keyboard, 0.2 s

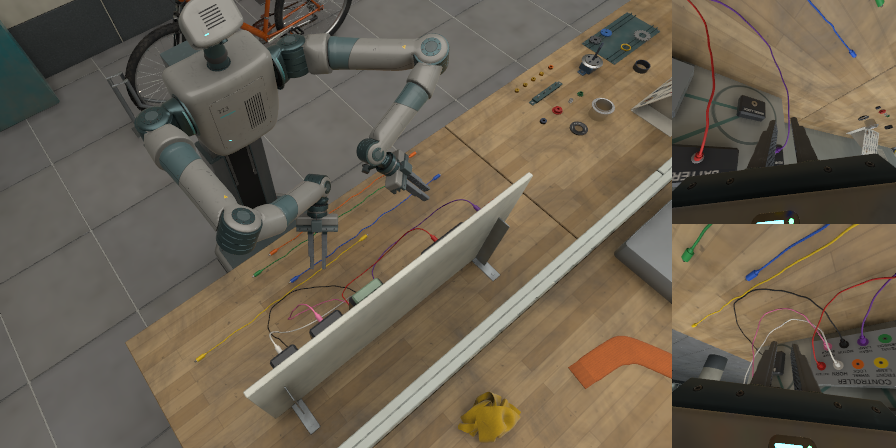R -94 1345 591, -2 71 -70, 100 1 -2, 26. L 255 1254 802, 69 71 -11, 15 0 99, 26. Base. Camera 2341, -2 88 48, 100 3 0

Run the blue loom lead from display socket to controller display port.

R> a7 f10 w11 e8 L> d12 f25 w26 q8
